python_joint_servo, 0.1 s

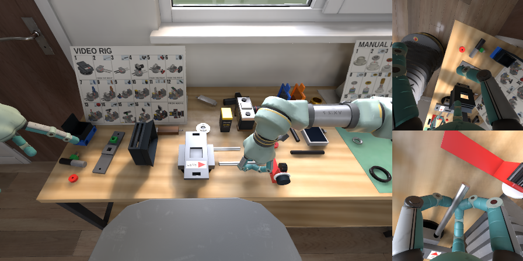R joints 83 45 -100 123 -131 95 56, 399 -186 31, 0 2 -100, -100 9 0, 8, tips 0 -19 132, 8 6 130, -3 5 131. L joints 117 79 -107 123 -120 117 55, 356 398 191, 0 0 -100, 64 77 0, 120, tips 0 6 145, 86 -49 137, -86 -49 138. Torso joints 295. Base. Head -1 49. Camera 102 -2 566, 65 -1 -76, -2 -100 0
right.servo_j([1.449, 0.787, -1.740, 2.146, -2.278, 1.655, 0.974])
right.gripper.move(0.008)
right.move_thumb(0.000, -0.019, 0.132)
right.move_index(0.008, 0.006, 0.130)
right.move_middle(-0.003, 0.005, 0.131)
left.servo_j([2.045, 1.372, -1.862, 2.150, -2.092, 2.048, 0.957])
left.gripper.move(0.120)
left.move_thumb(0.000, 0.006, 0.145)
left.move_index(0.086, -0.049, 0.137)
left.move_middle(-0.086, -0.049, 0.138)
torso.move(0.295)
base.move(0.000, 0.000, 0.000)
head.move(-0.018, 0.860)

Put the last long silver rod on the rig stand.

right.servo_j([1.443, 0.765, -1.736, 2.141, -2.285, 1.660, 0.997])
right.gripper.move(0.000)
right.move_thumb(0.000, -0.003, 0.122)
right.move_index(-0.006, -0.004, 0.116)
right.move_middle(0.010, -0.012, 0.115)
left.servo_j([2.046, 1.372, -1.862, 2.152, -2.092, 2.049, 0.958])
left.move_index(0.087, -0.050, 0.137)
